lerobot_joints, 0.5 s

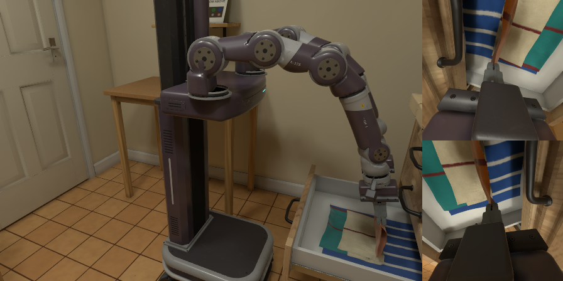R joints -12 82 11 60 -15 12 -64, 577 -91 609, 26 0 -97, 97 0 26, 2. L joints -12 80 16 55 -15 14 -64, 581 89 610, 27 0 -96, -96 1 -27, 2. Torso joints 650. Base. Camera 438 -946 1167, -41 83 -38, 90 44 -2
{"right_j1.pos": -12.1, "right_j2.pos": 82.2, "right_j3.pos": 10.7, "right_j4.pos": 60.1, "right_j5.pos": -15.0, "right_j6.pos": 12.4, "right_j7.pos": -63.7, "right_grip.pos": 2, "left_j1.pos": -12.3, "left_j2.pos": 80.3, "left_j3.pos": 15.7, "left_j4.pos": 55.5, "left_j5.pos": -14.9, "left_j6.pos": 13.8, "left_j7.pos": -64.0, "left_grip.pos": 2, "t1.pos": 649.8, "forward.pos": 0.0, "left.pos": 0.0, "turn_left.pos": 0.0}

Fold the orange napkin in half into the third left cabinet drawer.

{"right_j1.pos": -12.2, "right_j2.pos": 85.0, "right_j3.pos": 11.9, "right_j4.pos": 59.5, "right_j5.pos": -14.5, "right_j6.pos": 10.3, "right_j7.pos": -63.7, "right_grip.pos": 1, "left_j1.pos": -12.5, "left_j2.pos": 82.9, "left_j3.pos": 16.8, "left_j4.pos": 55.1, "left_j5.pos": -14.3, "left_j6.pos": 11.6, "left_j7.pos": -64.0, "left_grip.pos": 0, "t1.pos": 649.9, "forward.pos": -0.1, "left.pos": 0.0, "turn_left.pos": 0.0}
